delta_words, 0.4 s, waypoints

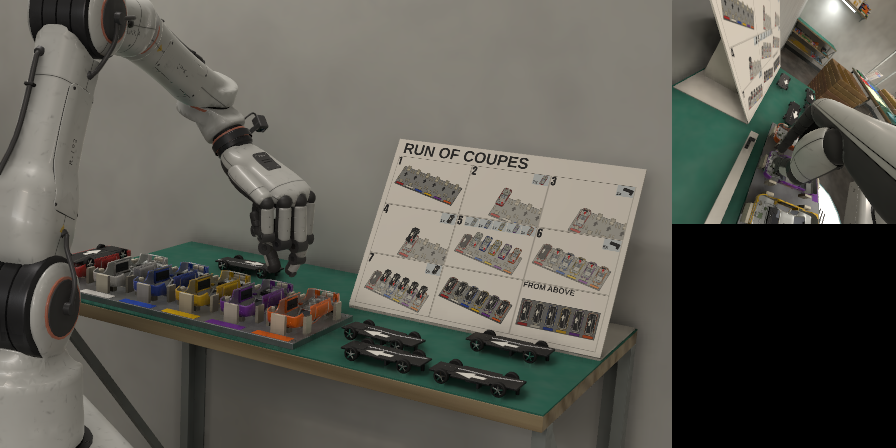R -64 427 1662, 5 100 2, 81 -3 -59, 2, tips 21 50 176, 22 83 178, 9 62 105, -14 57 94, -30 56 85. Base. Camera 497, 1 21 98, 100 -5 0

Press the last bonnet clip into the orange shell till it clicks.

R right 37 down 13 away 17 tipaway 11 ccw 1 tipright 6 open 1t500499500i500501500m500500500r500500499l500500500 B500500500
